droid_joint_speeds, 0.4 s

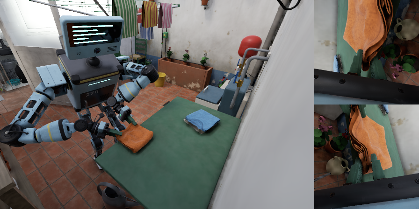R joints 82 52 -67 126 -151 32 -35, 531 -81 804, 62 69 -37, 46 7 89, 20. L joints 135 5 -121 121 -144 100 44, 512 37 802, 87 14 -47, -47 -7 -88, 18. Torso joints 282. Base. Camera 1100 -337 1409, -60 58 -55, 69 73 3

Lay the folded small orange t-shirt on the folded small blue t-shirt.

[-0.05, 0.00, 0.01, 0.01, -0.05, -0.01, 0.01, 0.95, -0.03, -0.02, -0.02, 0.00, -0.02, 0.02, 0.03, 0.91, 0.000, 0.000, 0.000, 0.000]
